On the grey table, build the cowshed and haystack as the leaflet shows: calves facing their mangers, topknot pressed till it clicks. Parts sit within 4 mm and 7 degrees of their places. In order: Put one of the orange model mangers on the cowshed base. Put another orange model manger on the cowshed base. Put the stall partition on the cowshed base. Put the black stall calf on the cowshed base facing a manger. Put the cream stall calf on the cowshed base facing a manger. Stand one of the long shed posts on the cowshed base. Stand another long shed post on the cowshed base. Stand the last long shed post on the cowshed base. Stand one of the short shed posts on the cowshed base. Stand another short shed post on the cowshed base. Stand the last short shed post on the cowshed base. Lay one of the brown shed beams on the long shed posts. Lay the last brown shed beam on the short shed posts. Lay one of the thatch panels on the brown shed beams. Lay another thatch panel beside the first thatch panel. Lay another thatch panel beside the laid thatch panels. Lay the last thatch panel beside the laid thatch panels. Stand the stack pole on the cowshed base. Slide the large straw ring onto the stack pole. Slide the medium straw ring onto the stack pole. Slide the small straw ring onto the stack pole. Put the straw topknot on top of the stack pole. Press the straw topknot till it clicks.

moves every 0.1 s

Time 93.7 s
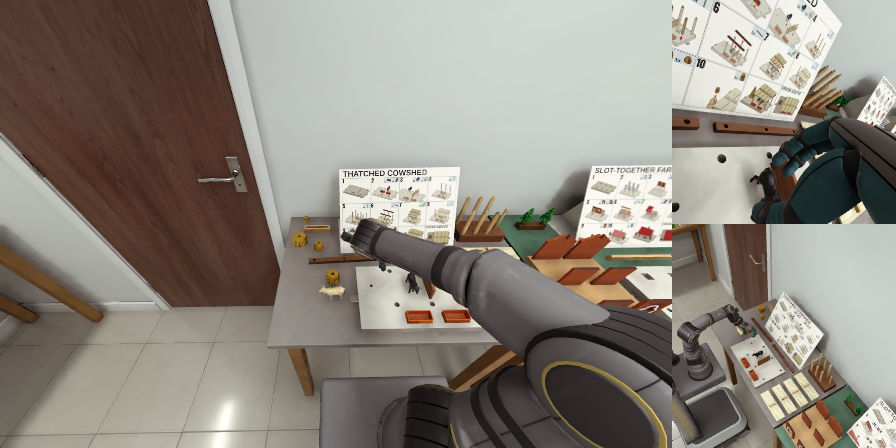C543 R535624345504600503574495567036t513515604i520564605m505564605e552549261

R463518496498466501500
R453523498497456501500
R447525499497451501500e503501506
R447526497498450502500e501501508
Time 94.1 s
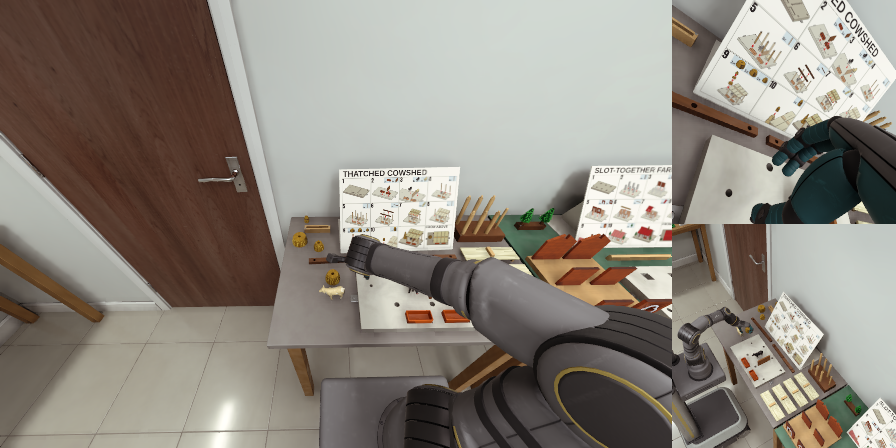C543 R521630344503600502539498592037t513515604i520564605m505564605e554549261

R450524493498452502500e500501508
R460519492499462502500e498500507
R471514494499473502500e497500506
R484508497499485501500
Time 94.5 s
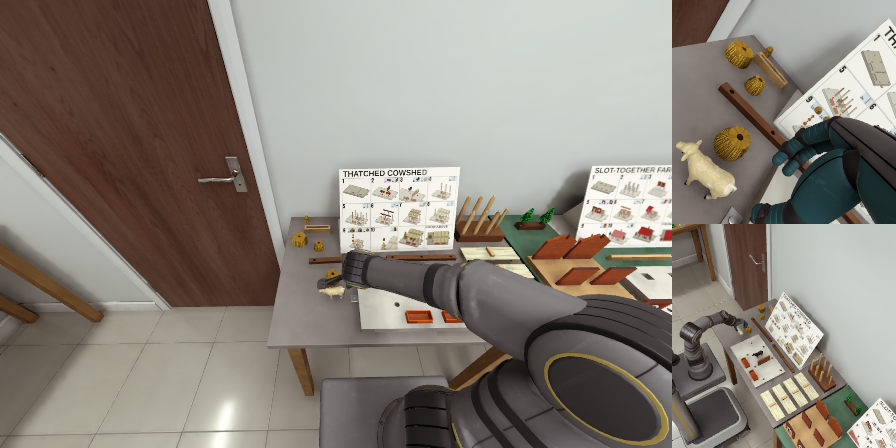C543 R507637342501600501494500600037t513514604i520564605m505564605e553549264

R493504499500493501500
hold
R500500500500499501500
hold
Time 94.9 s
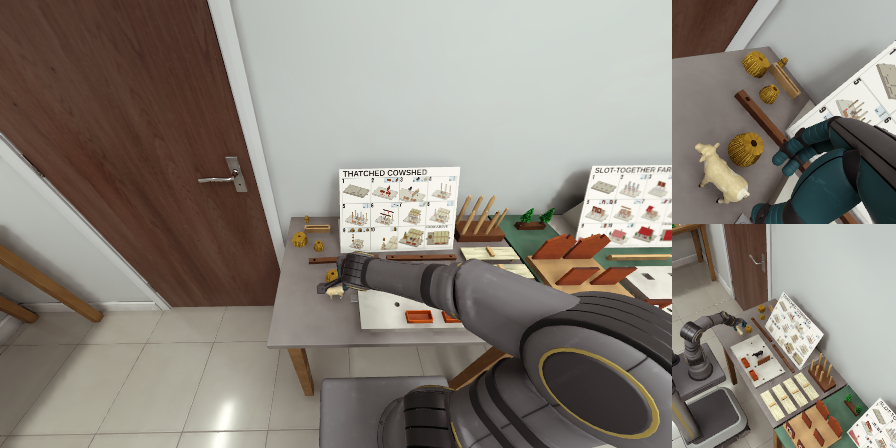C543 R505638342500600500487499599037t513514604i520564605m505564605e553549264

hold
hold
R495507503
R489515504500501500500
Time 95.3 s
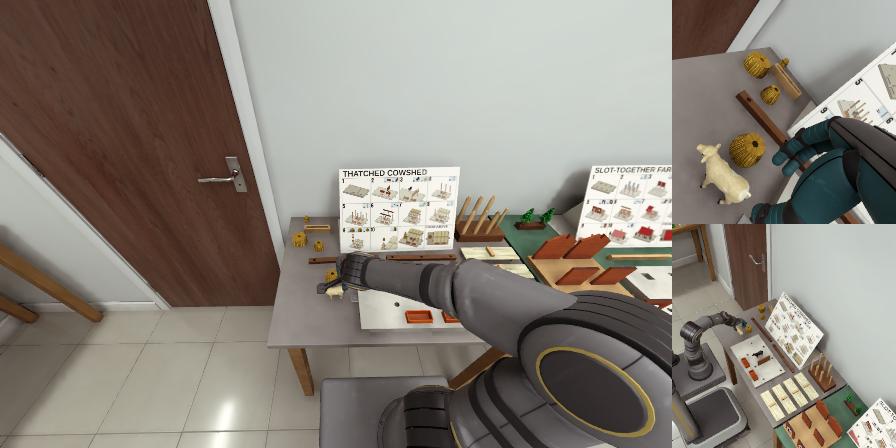C543 R504639342499600500487500599037t513514604i520564605m505564605e552549265

R483528506
R482537506t500502500i500498500m500498500
R487539504t500504500
R494534502t500502500
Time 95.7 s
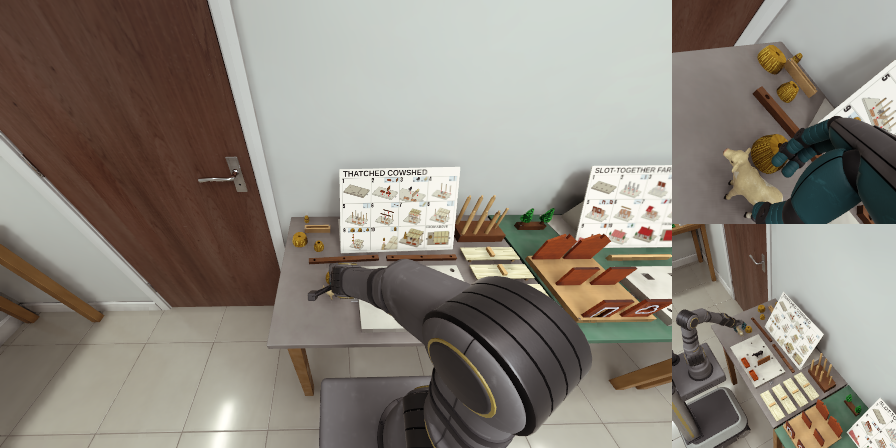C543 R499650343500600500488500599033t513517604i520562605m505562605e532548267

R499522500t500504500i500495500m500495500
R501511500t500504500
Ri500495500m500495500
Rt500503500i500495500m500495500
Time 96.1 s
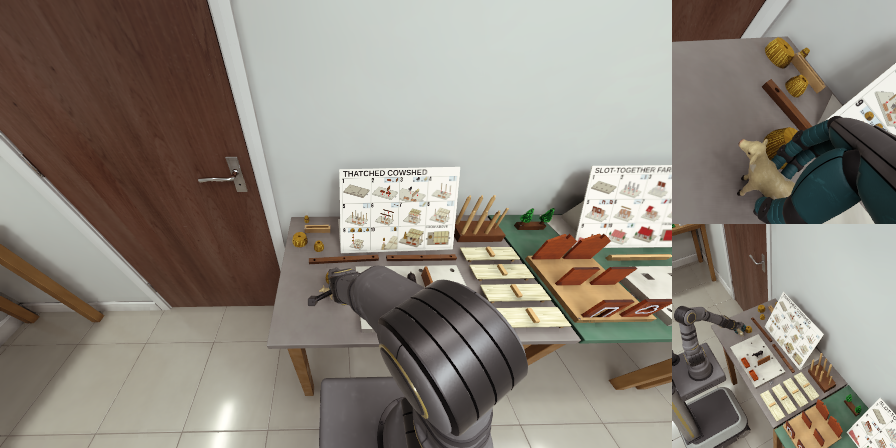C543 R499654343500600500488500599025t513520604i520557605m505557605e522550267

Rt500503500i500495500m500495500
Rt500503500i500495500m500495500
Rt500503500i500495500m500495500
Rt500499500i500497500m501500500
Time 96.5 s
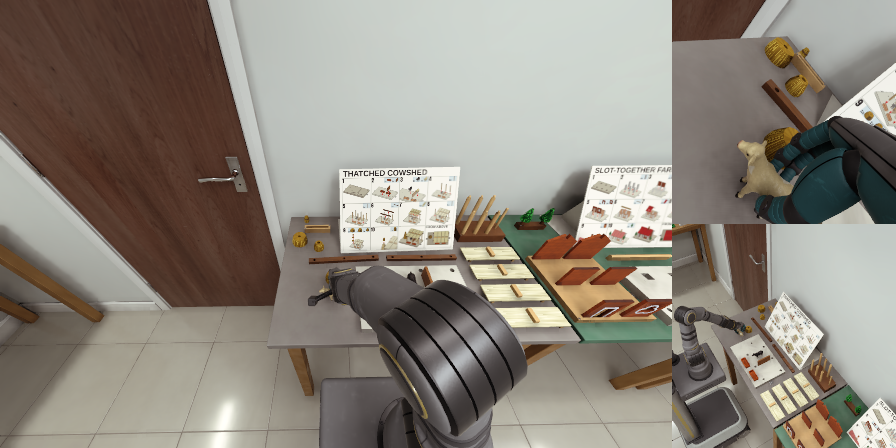C543 R499654343500600500488500599019t513521605i520553606m505553606e522550267

Rt500505499m500498499
Rt501511498i499497499m500496498
Rt501515496i499495498m499494497
hold
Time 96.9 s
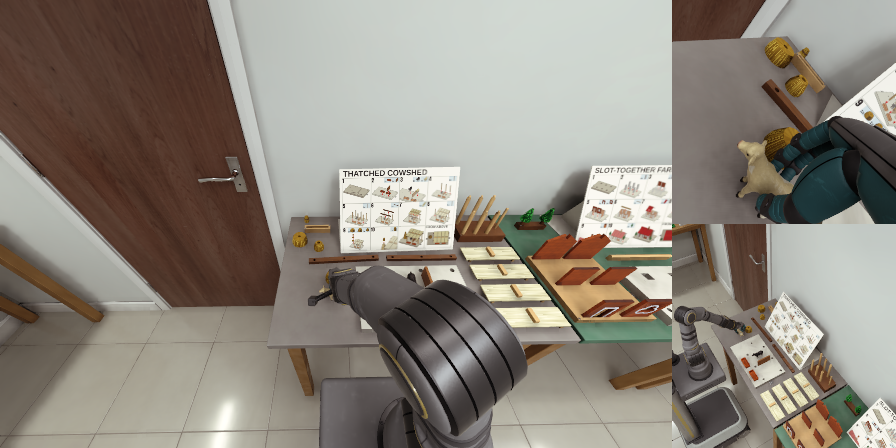C543 R499654343500600500488500599017t513523604i520552605m505553605e522550267

Rt501514496i499493497m499492497
hold
hold
R501493501i499493498
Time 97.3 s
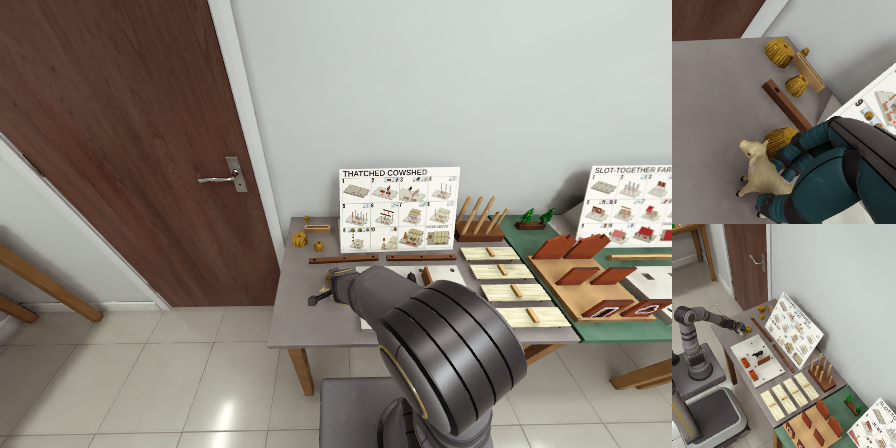C543 R499654343500600500488500599017t513523604i520552605m505552605e522550267

R501483501
R500466501
R501450501
R501440500
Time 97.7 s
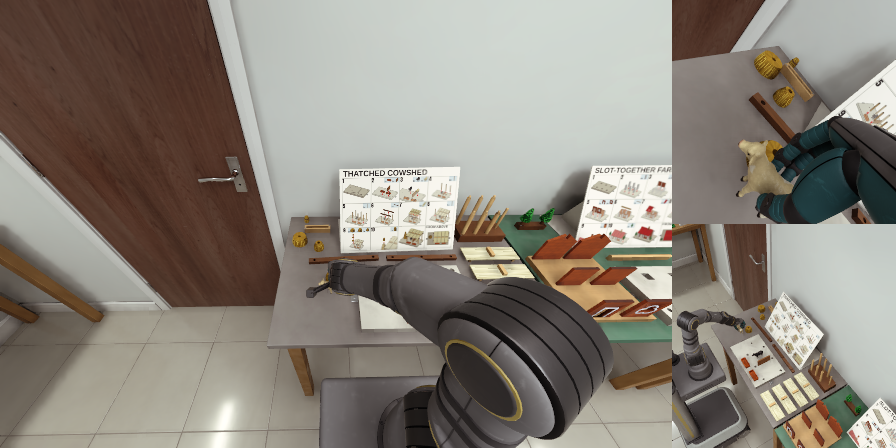C543 R499643344500600501488499599017t513523604i520552605m505552605e536548266

R501438499499500500500e564503493
R501448499
R501463499
R501479500
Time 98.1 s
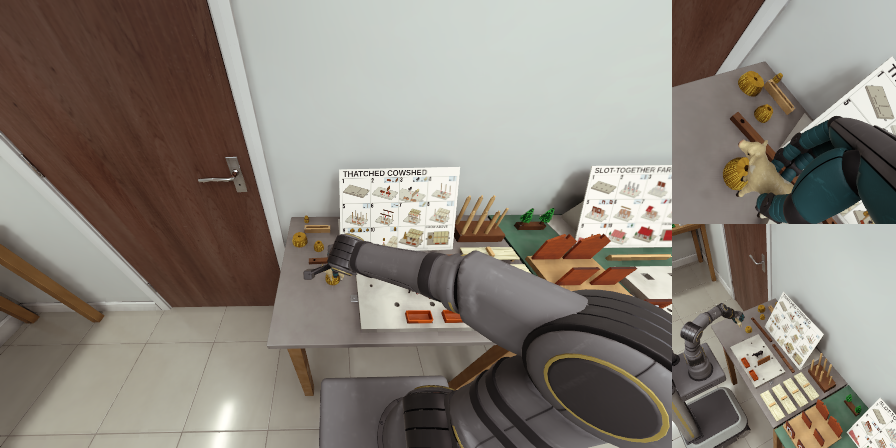C543 R499627343499600500488500599017t513523604i520552605m505552605e553549264

hold
hold
hold
hold
hold
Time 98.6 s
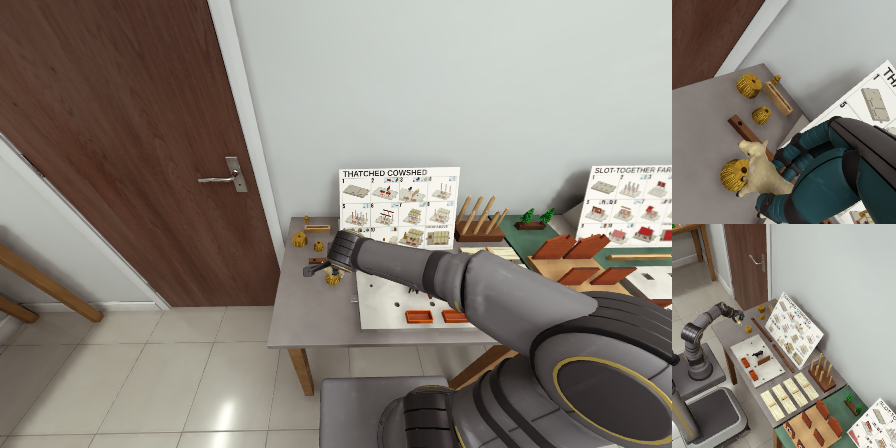C543 R499626343500600500488500599017t513523604i520552605m505552605e555550264

B500494500
B501484500
B502472500
B502462500
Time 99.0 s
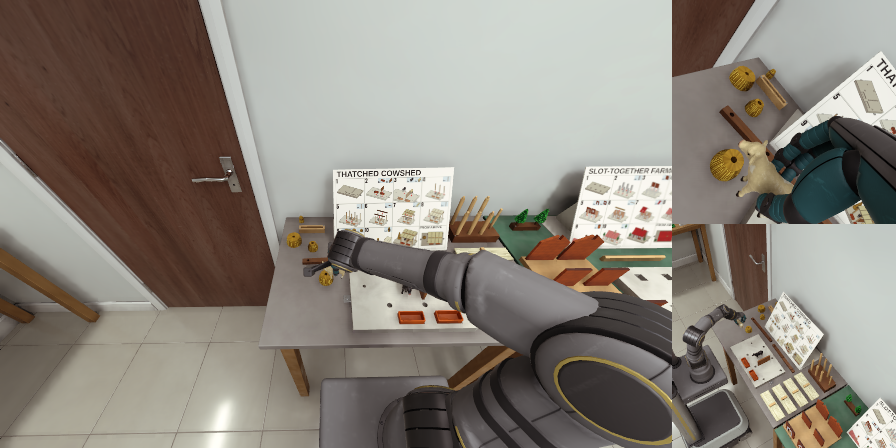C542 R498628344500600500489500599017t513523604i520552605m505552605e551552264

B502452500
B503444500
B504438500
B504434500
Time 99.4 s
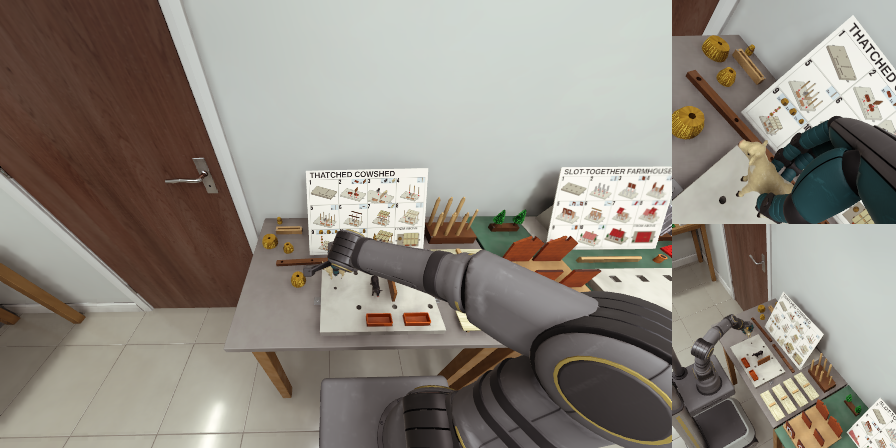C543 R503626346500600500489500599017t513523604i520552605m505552605e555550266

B504432500
B504432500
B504434500
B504438500
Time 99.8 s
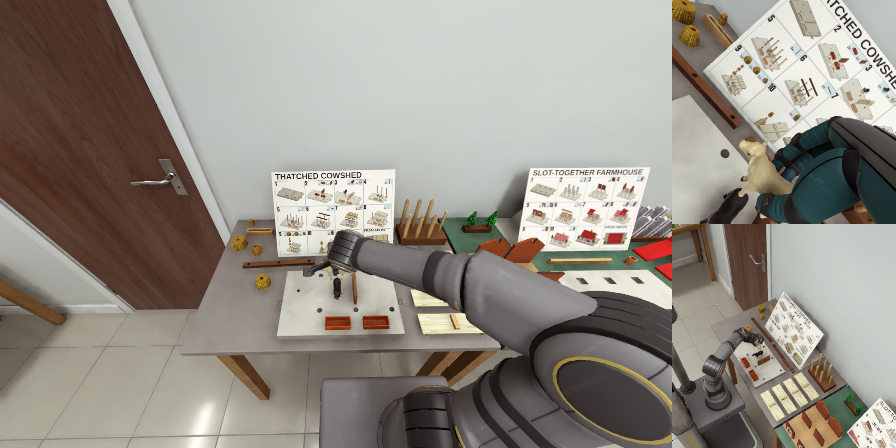C542 R503626351500600500487500599017t513523604i520552605m505552605e556550272

B503444500
B503452500
B502461500
B502471500
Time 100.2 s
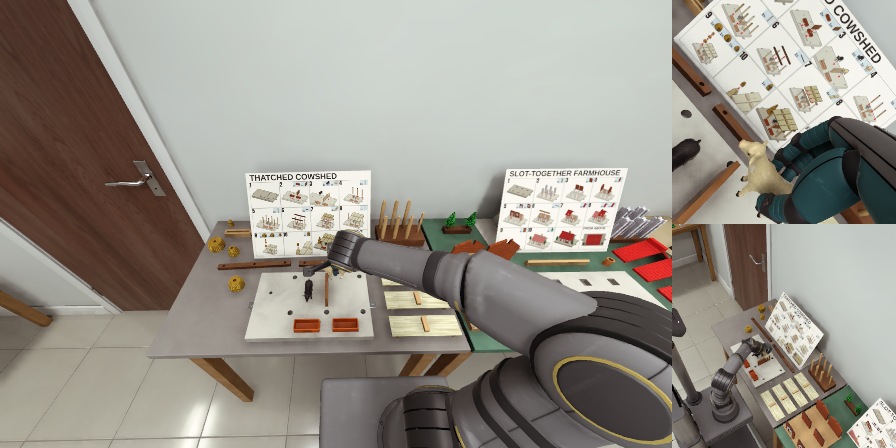C543 R501627345499600500488500599017t513523604i520552605m505552605e555551266

B501482500
hold
hold
hold
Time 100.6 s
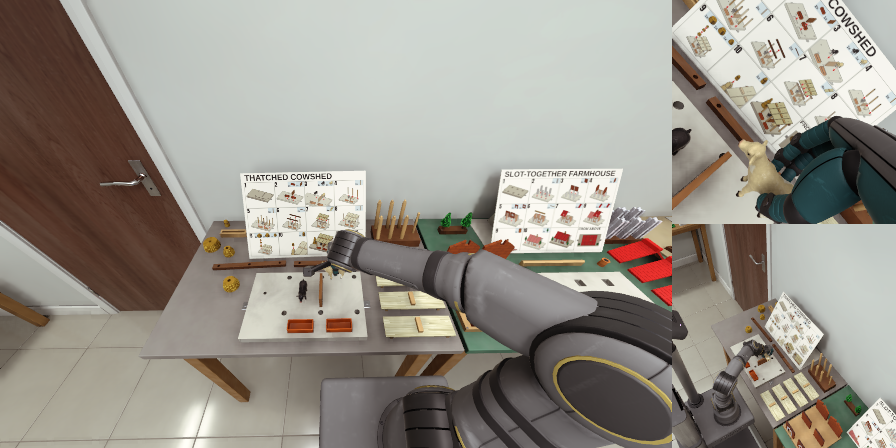C542 R499627346500600500489500599017t513523604i520552605m505552605e555551266

hold
hold
R501502500500493500500
R501504500500485500500
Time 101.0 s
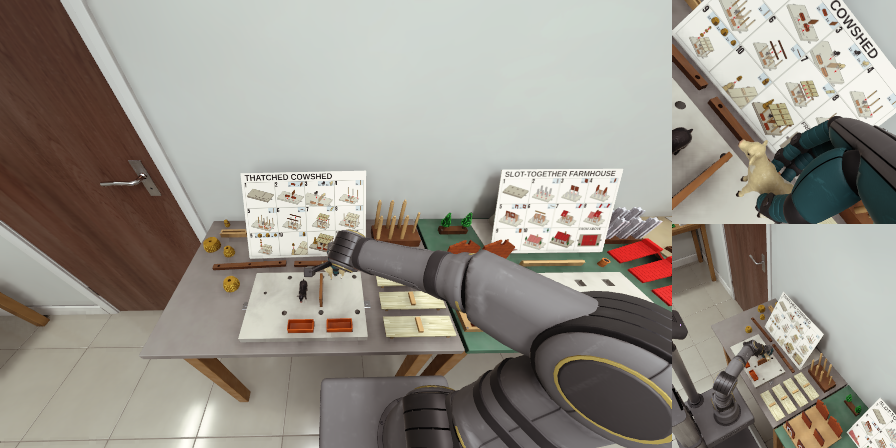C542 R500628346500600500485500599017t513523604i520552605m505552605e555551266

R503508499500470501500
R504512499500457501500e549522522
R505515499501447501500e569540537
R504518499501441501500e578561552
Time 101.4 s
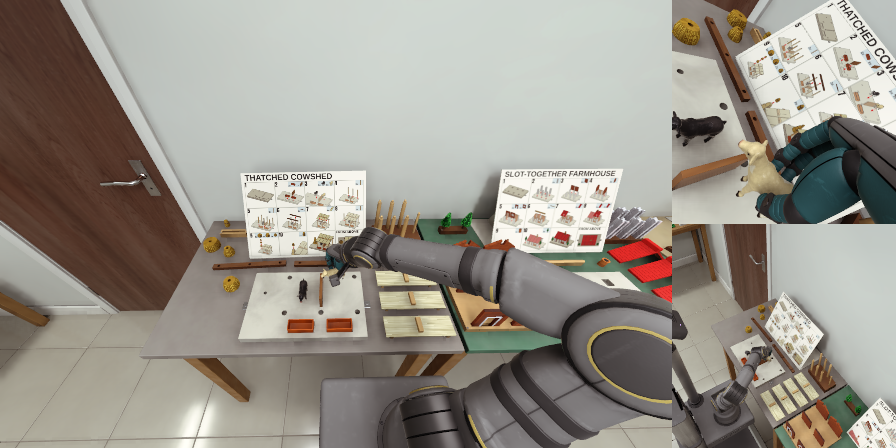C542 R501631345499600500442499582017t513523604i520552605m505552605e569557272

R504521499501439500500e572578558
R503522498500438500500
R503524497501439500500
R503526497501442501500e512558544
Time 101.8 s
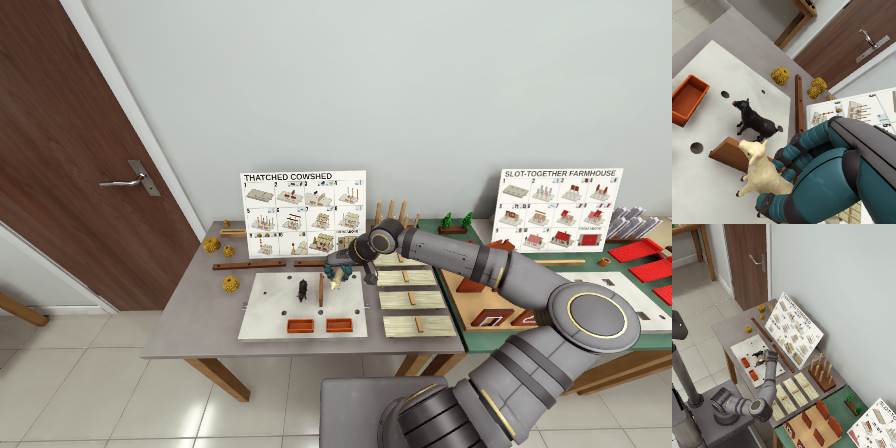C542 R502638345499600500404499527017t513523604i520552605m505552605e588582290

R502528498501458501500e500532529
R501526499501475501500e495513517
R501518500
R501510500
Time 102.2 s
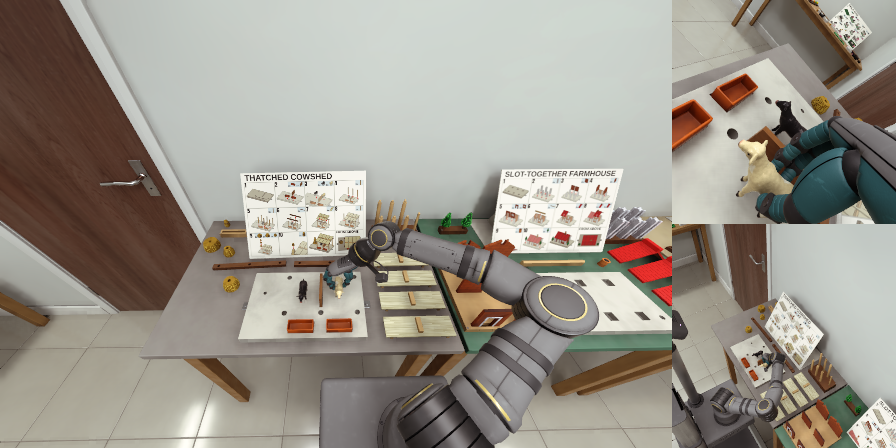C542 R502646344498600500400498497017t513523604i520552605m505552605e589591297

R501503500500499500500
hold
Rt500514496m500493498
hold
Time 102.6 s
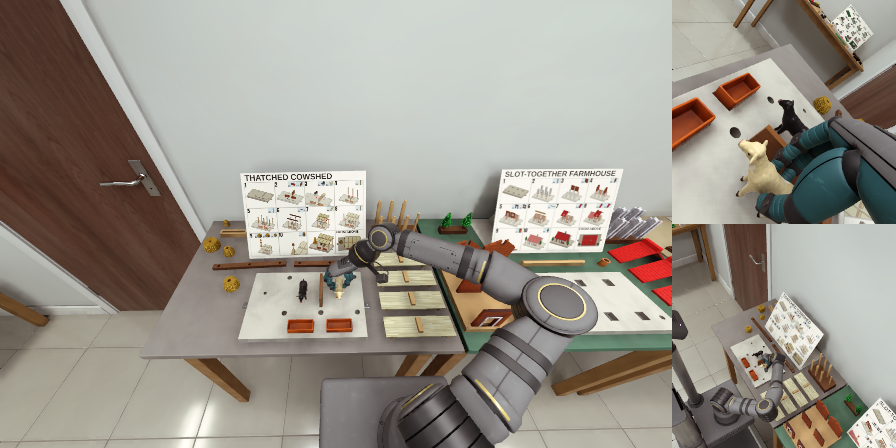C542 R502646344498600500400498496017t513523604i520552605m505553605e589591298

R500501501
R500504501500500499500
R500506501
R500507501
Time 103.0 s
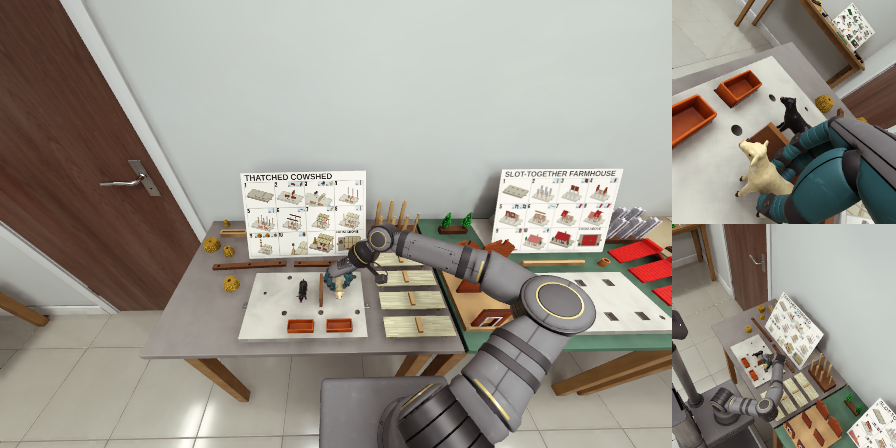C542 R502648344499600500400499496017t512523604i520552605m505553606e588591298

R500507501500500499500
R500506500
R500505500
hold
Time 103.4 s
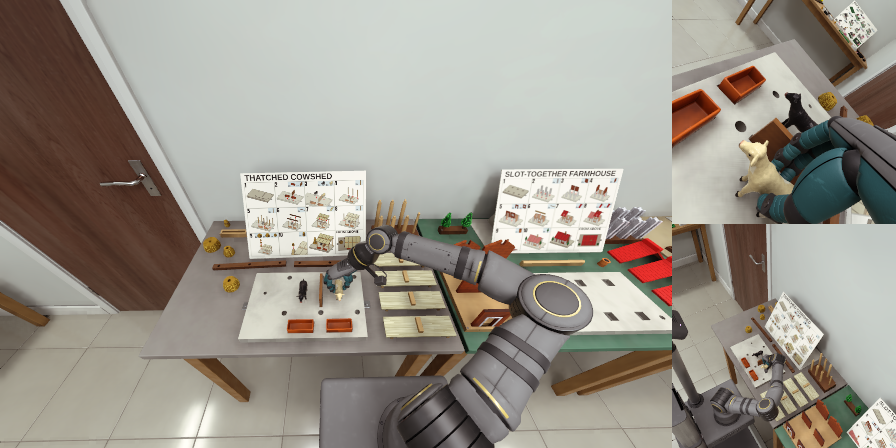C542 R502650344500600500400500496017t512523604i520552605m505553606e588591299

hold
hold
Rt501510498i499495499m500494498
Rt500504499i500498499m500498499
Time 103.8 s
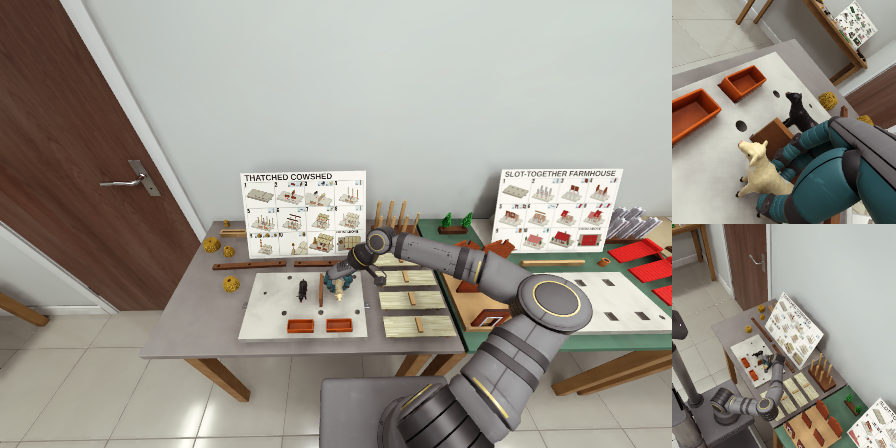C542 R502650344500600500400500496017t512523604i520552605m505553606e588591299

Rt500499500i500501500m500501500
Rt500499500i500502500m500502500
R501498501t500499500i500502500m500502500
R501496501t500498500i500503500m500502500
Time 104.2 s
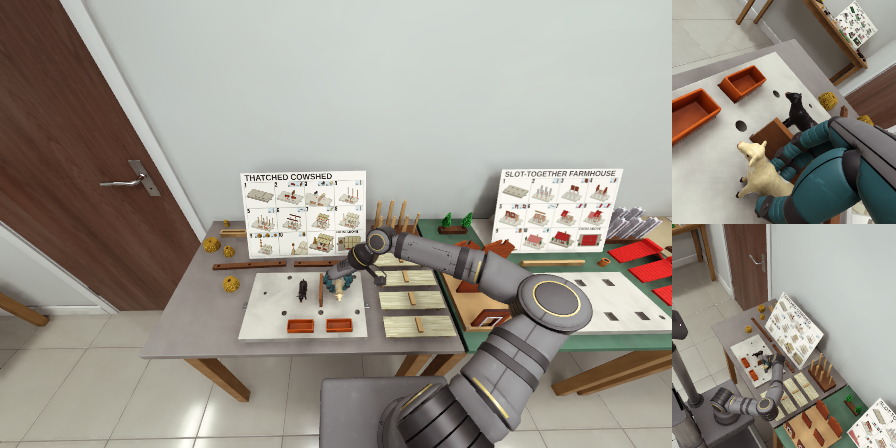C542 R502650344500600500400500496021t512521604i520554605m505555606e588591299

R500491500t500494500i500506500m500507500
R500485500t500493500i500508500m500508500
R500471500t500496500
R501456500
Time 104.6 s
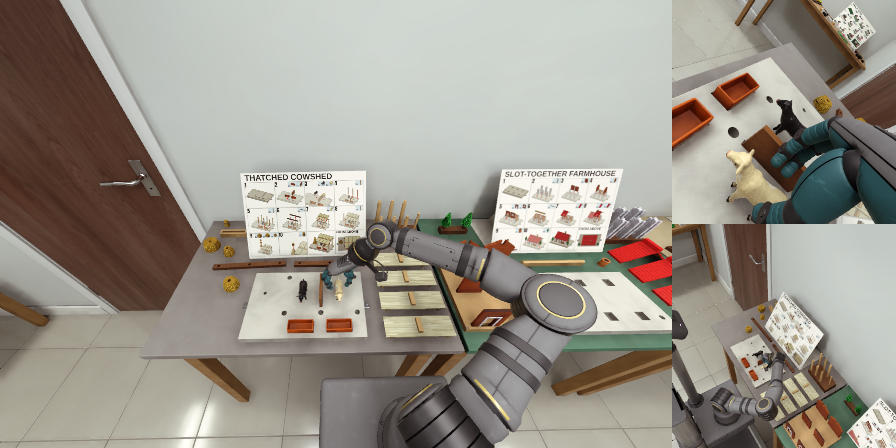C542 R502644344500600500400500496034t512515604i520562605m505563606e588590298

R500444500
R500441500m500500499
R500450500t501500500
R500463500
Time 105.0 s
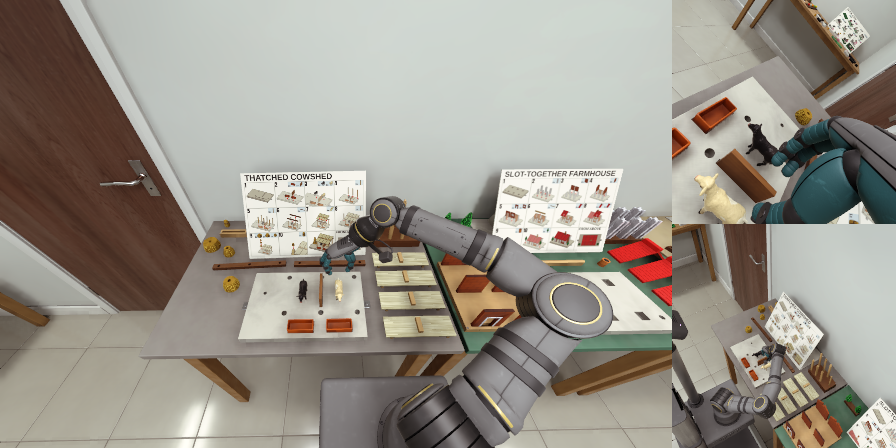C542 R502626344500600500400500497035t512515604i520563605m505563605e586584295

R500479500
hold
hold
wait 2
R501499501
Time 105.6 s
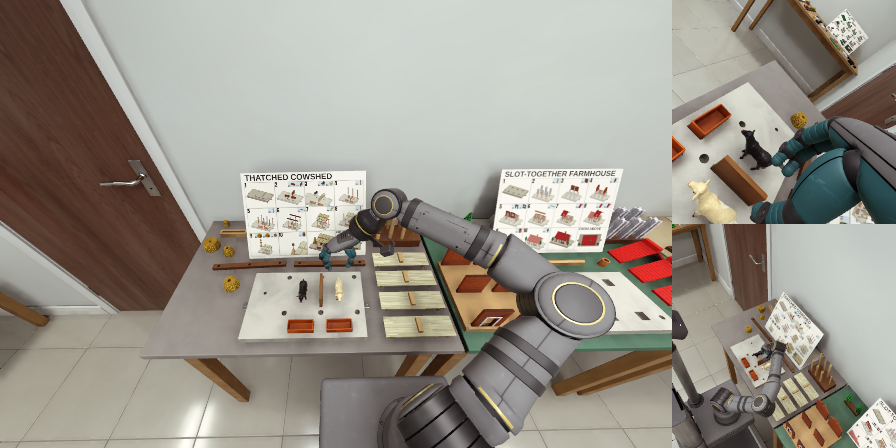C542 R502622344500600500400500496035t513515604i520563605m505563605e585582295

R504495503500502500500
R510486507502505501500
R517476512503510501500e503488483
R524464516505515501500e501479473
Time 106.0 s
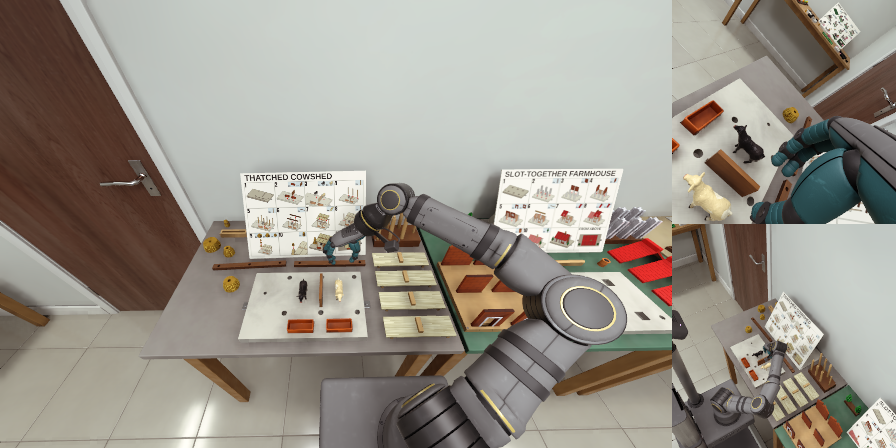C542 R506618347499600502400499503035t513515604i520563605m505563605e586581293

R530453518507520501500e497470464
R534444517508523501500e492465456
R535436516510526501500e485461450
R533432513510528500500e475458448
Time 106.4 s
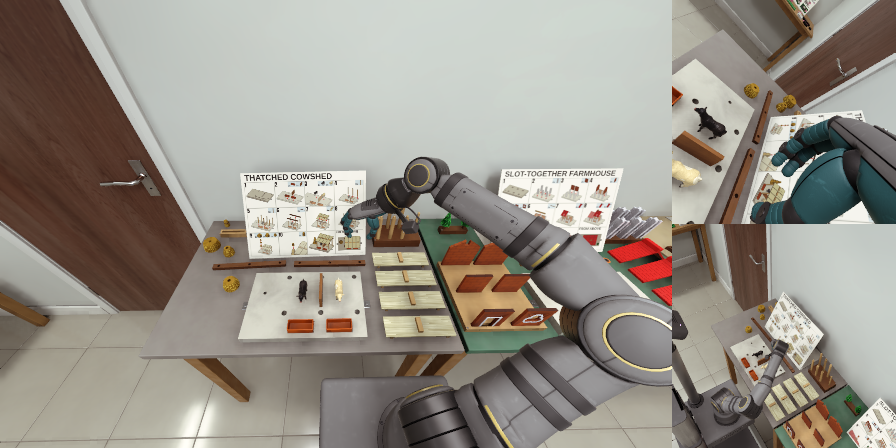C542 R516599353499599512404496529035t513515604i520563605m505563605e584571280

R527431511511529499500e464457449
R519435510510529499500e452459454
R510443512509528499500e442463462
R501455517507527498500e434468475
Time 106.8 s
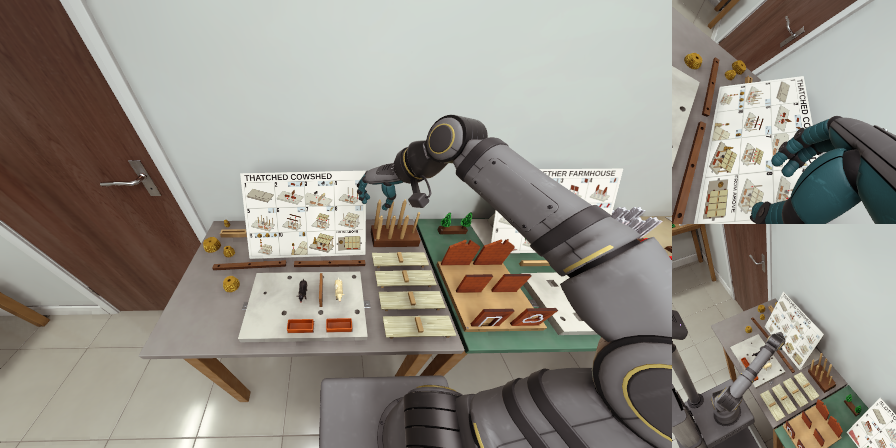C542 R523578356506597522419492558035t513515604i520563605m505563605e571557264

R494469524504525498500e430474489
R490486532501524499500e430481505
R490503540498522500500e435488519
R493519547496521502500
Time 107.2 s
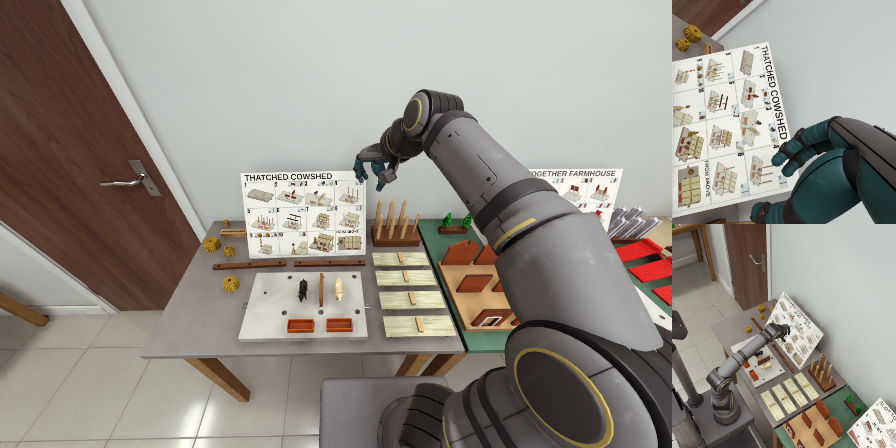C542 R520573366513597520437492577035t513515604i520563605m505563605e548550263

R499531551494520504500
R505540552493519506500e463507545
R511546550492517507500e475512547
R517549546492515508500e487514546
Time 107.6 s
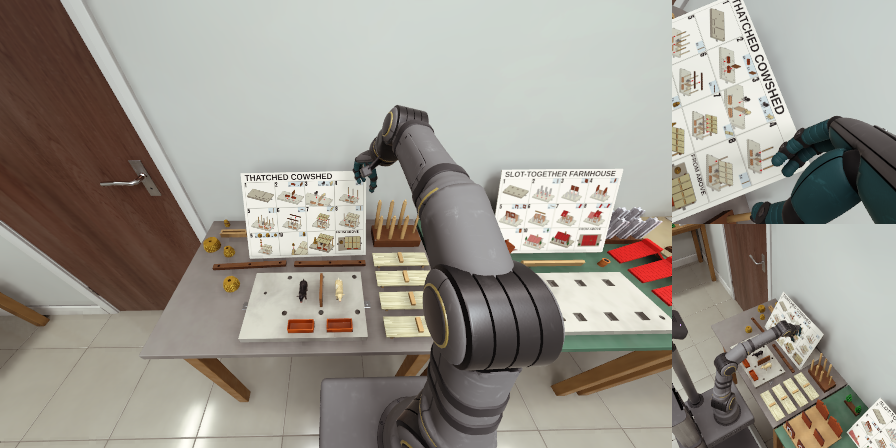C542 R521586382511599509454496589035t513515604i520563605m505563605e534551277

R521547540493514509500e494515542
R521541532494512509500e499514535
R518534524495510507500e501512527
R514524517496507506500
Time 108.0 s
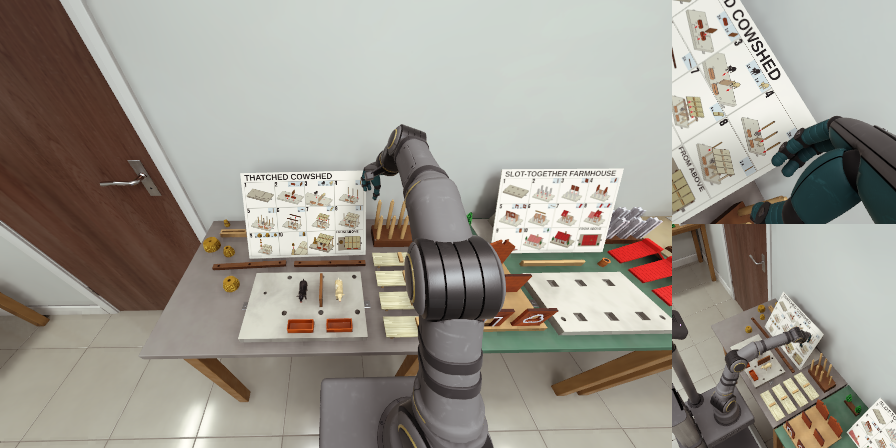C542 R527599392502600501467500594035t513515604i520563605m505563605e533556289

R509514510
hold
R502502501
hold
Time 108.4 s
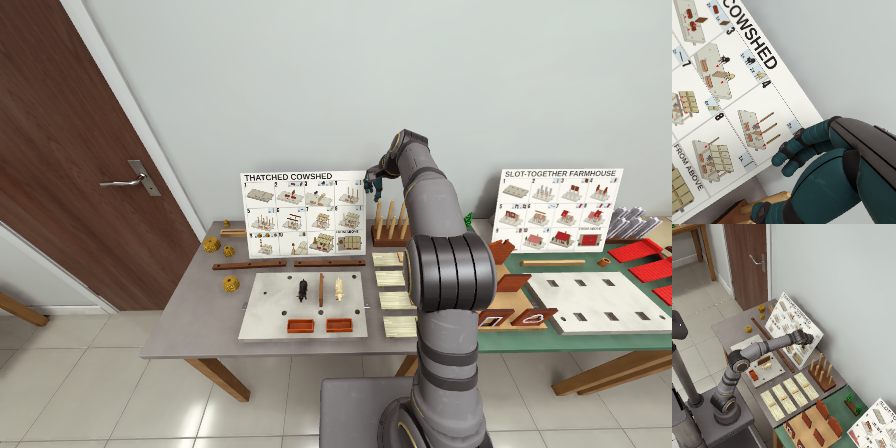C542 R528602394500600500469500595035t513515604i520563605m505563605e533557292

hold
hold
R503502505500504500500t500502500i500498500m500498500
R507506512500510500500i500499500m500499500
R514514525500519500500t500507499i499497500m500498500
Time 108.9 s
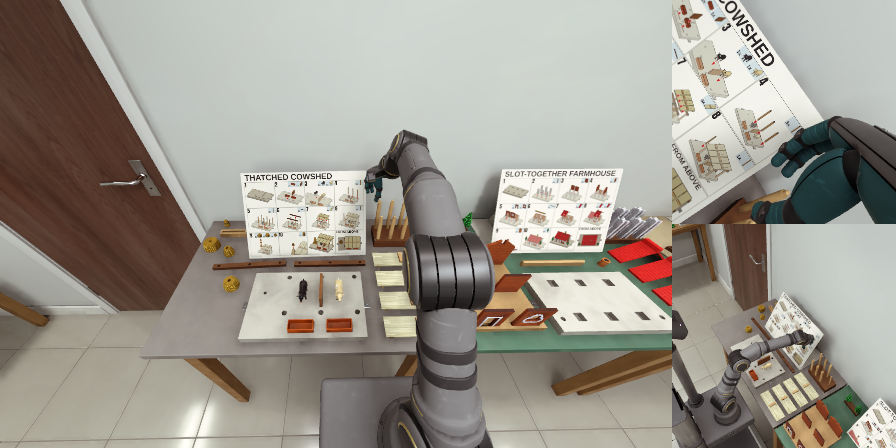C542 R529603395500600500473500596033t513516604i520562605m505562605e533558293

R519521537500528500500t500501500i499500500m500500501
R523526545501533499500t500505500i500497500m500498500
R524527546501535499500t500500501i500499500
R520523538501529499500t500503500i500498500
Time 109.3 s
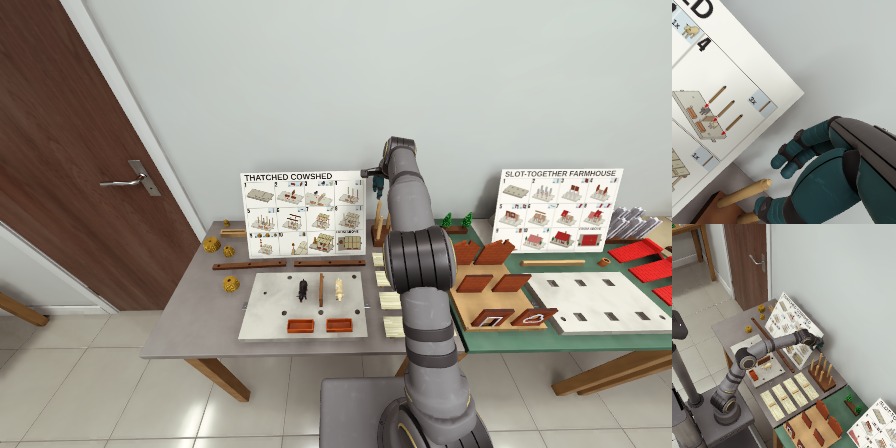C542 R536610408500600500506500600027t513521604i520559605m505560605e529566304

R515516528501521500500t500499500m500499500
R509509516501512500500
hold
hold
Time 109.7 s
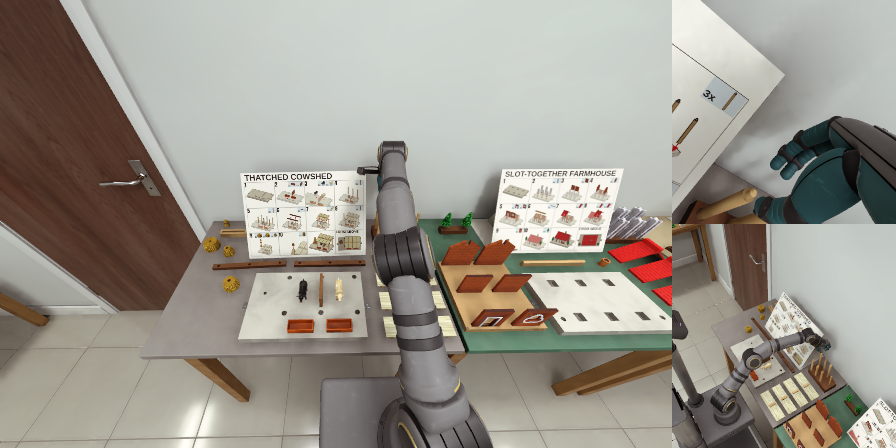C542 R539614415500600500524500597027t513520604i520559605m505560605e528574311

hold
hold
R501506501
R501513501
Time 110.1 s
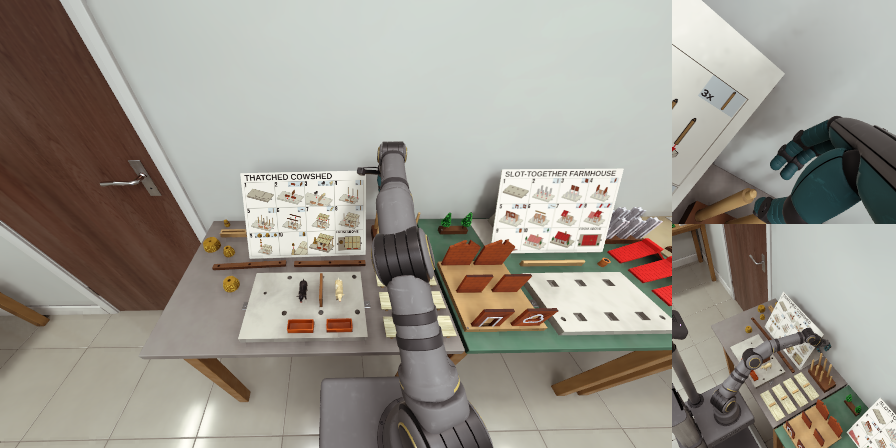C542 R540615415500600500525500597027t513520604i520559605m505559605e528574311

R502524501
R502531501
R501536500
R501536500t500502500i500498500m500497500
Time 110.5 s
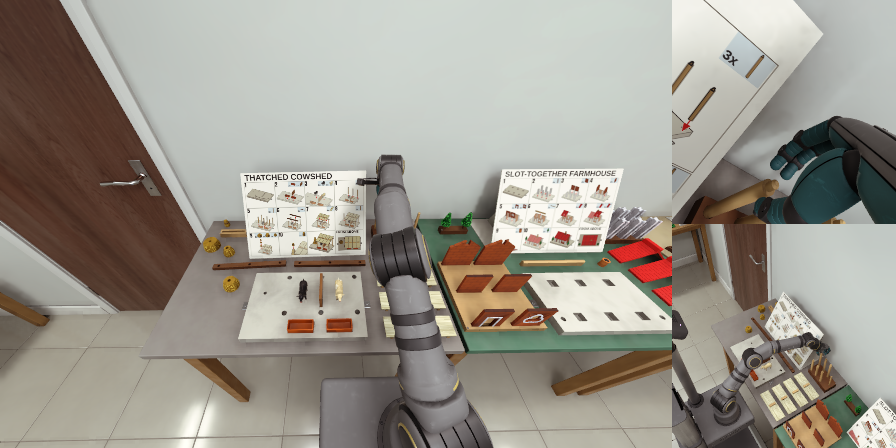C542 R540625416500600500525500597027t513520604i520559605m505559605e527575312

R500532500t500503500i500499500m500499500
R501525500t500507498i500497499m500497499
R501515500t500504500i500496500m500496500
Rt500503500m500496500
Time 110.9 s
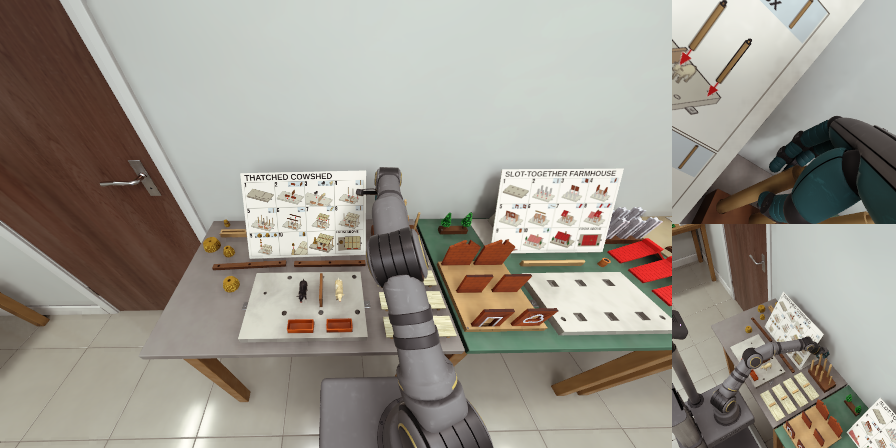C542 R540633416500600500525500597018t513525604i520555605m505556605e526576312

Rt500501501m500496501
Rt500502500i500496500m500496500
R500500500t500503500i500496500m500495500
Rt500504500i500496500m500495500
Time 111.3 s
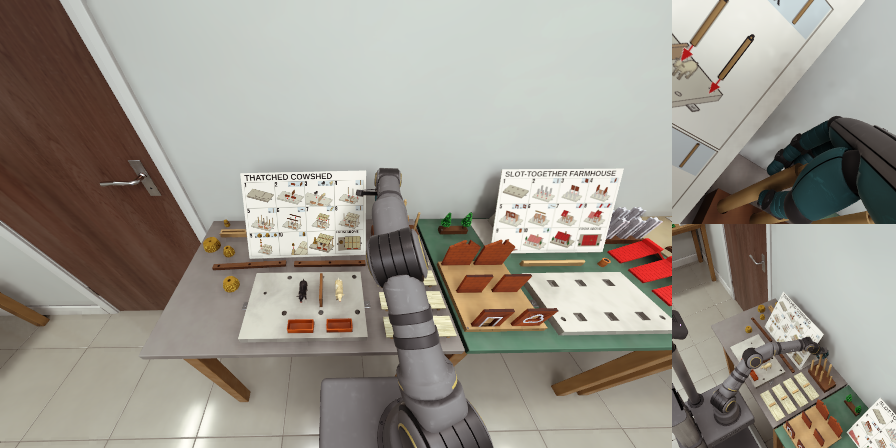C542 R540633416500600500525500597012t513527604i520551605m505551605e526576312

Ri500496500m500495500
Rt499500500i500495500m500495500
Rt500502499i500499499m500499499
Rt500508498i500498499m500498499
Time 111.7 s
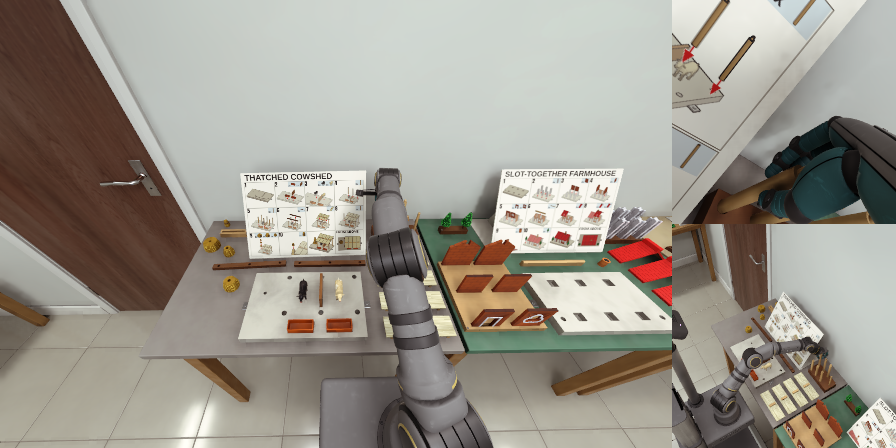C542 R540633416500600500525500597009t513526605i520549605m505548605e526576312

Rt501514495i499497498m500497497
Rt501514495i499495498m499495497
Ri499494498m499494497
Rt501511496
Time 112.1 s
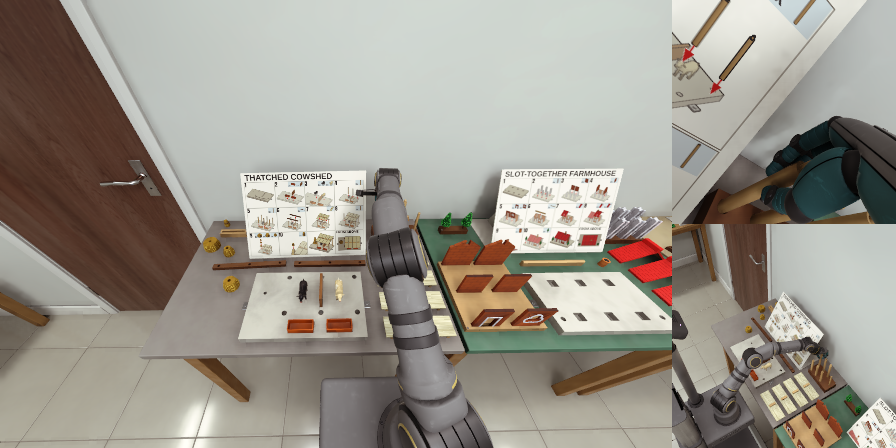C542 R540633416500600500525500597006t513530603i520549605m505548605e526576312

Rt501511497i499493498
hold
hold
hold
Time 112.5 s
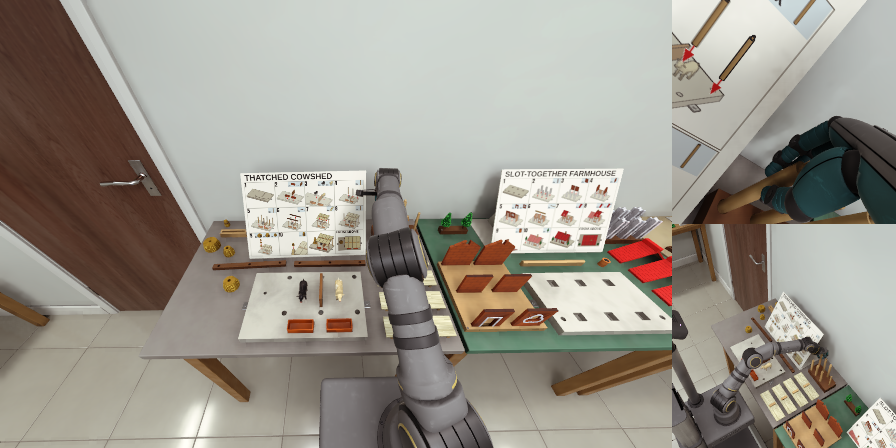C542 R540633416500600500525500597006t513530604i520549605m505548605e526576312

R501492500
R501482500
R501468500
R501455499
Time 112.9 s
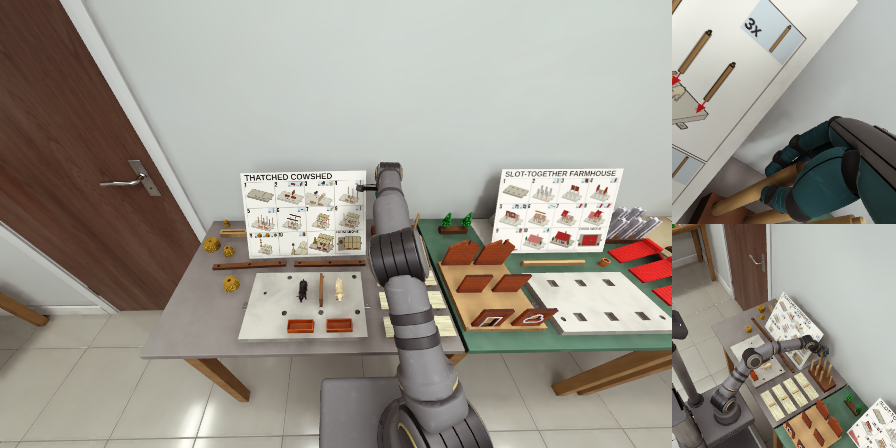C542 R540627416500600500524500597006t513530604i520549605m505548605e526575312

R500441499
R498432496
R492430486500498500500
R484435474500497500500
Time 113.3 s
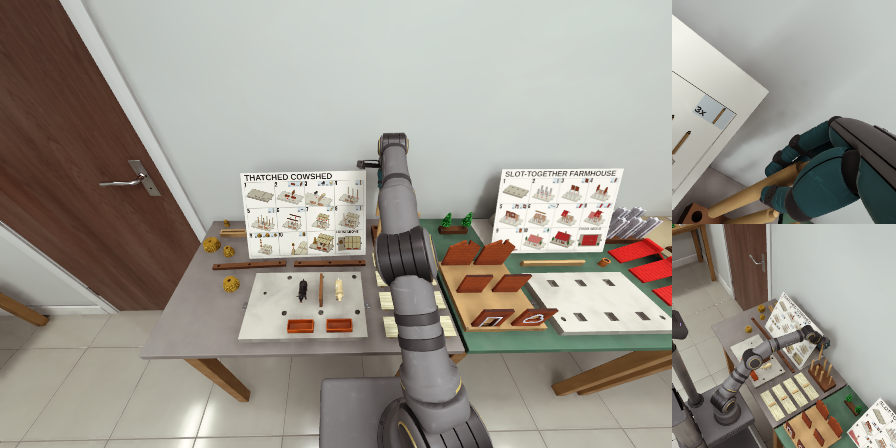C542 R538606413500600500524499597006t513530604i520549605m505548605e529573311

R474452458500495500500
R465473446500493500500
R461493438500492500500
R459506435500491500500
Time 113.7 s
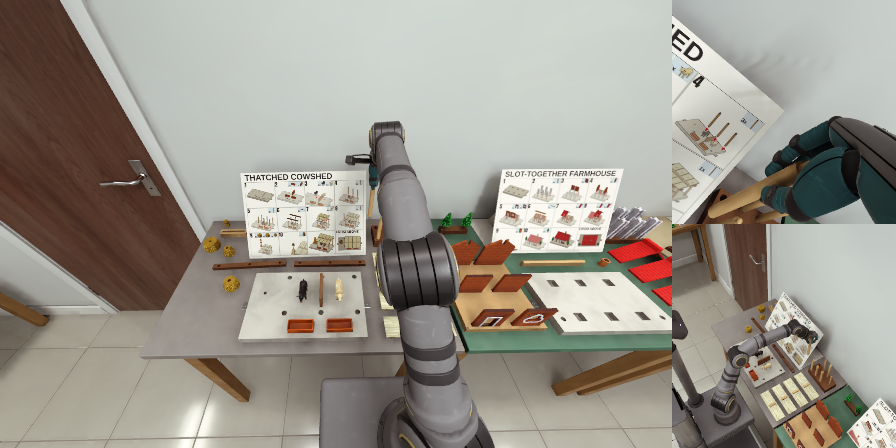C542 R527597397500600502517498599006t513530604i520549605m505548605e525560295

R459513435499491500500
R458517435499491500500t501511496i498493497
R457518437499491500500
R453519440499491500500
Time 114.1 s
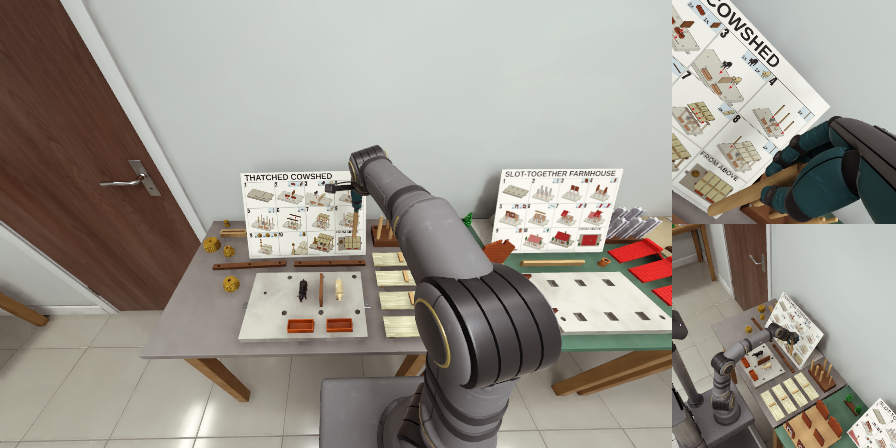C542 R513602376500600502507498600006t513530604i520549605m505548605e532551275

R448520446500490500500
R443522454500488500500
R437523465500487500500
R433525475500486500500
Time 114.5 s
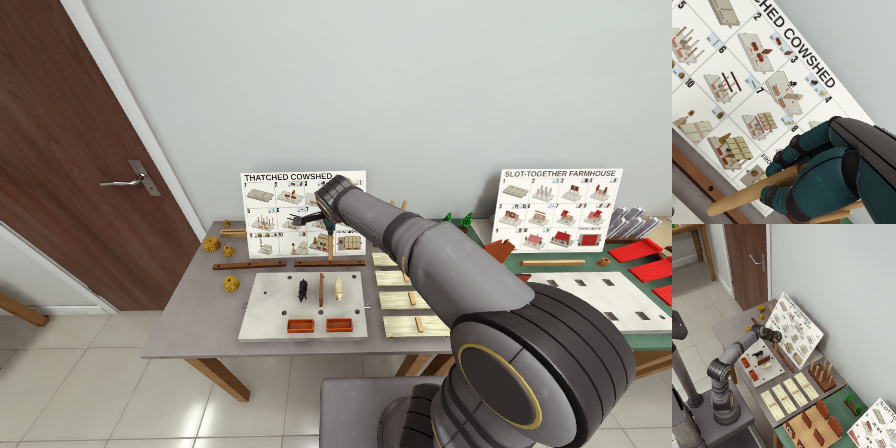C542 R494609361500600502493498600006t513530604i520549605m505548605e538549267

R430526487500486500500
R429528495500486500500
R432529501500487501500e453510516
R438531503500488501500
